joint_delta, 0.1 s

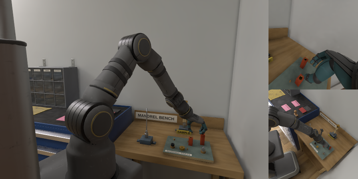R joints 8 35 -5 103 -72 20 132, 574 -155 880, 34 12 -93, 33 -94 0, 34, tips 13 16 104, 20 63 105, 5 63 105. Torso joints 541. Base. Camera -221 -335 1217, 81 56 -17, 56 -83 0

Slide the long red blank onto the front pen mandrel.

R555543526422556507414499t500500500i500501500m500500500
